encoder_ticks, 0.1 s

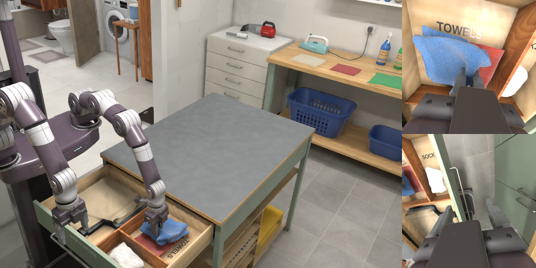R joints -2 32 15 103 0 31 2, 453 -177 980, 0 0 -100, 0 -100 0, 78. L joints -6 71 16 66 0 28 6, 530 140 783, 1 0 -100, 1 -100 0, 17. Torso joints 779. Base. Camera 1283 -611 1911, -50 69 -52, 79 61 4
2027,2411,2216,3217,2044,2396,2073,78,1980,2854,2225,2794,2046,2361,2121,17,779,0,0,2048

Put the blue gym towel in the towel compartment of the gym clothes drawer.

2027,2411,2216,3217,2044,2396,2073,78,1991,2809,2232,2828,2043,2367,2113,9,779,0,0,2048
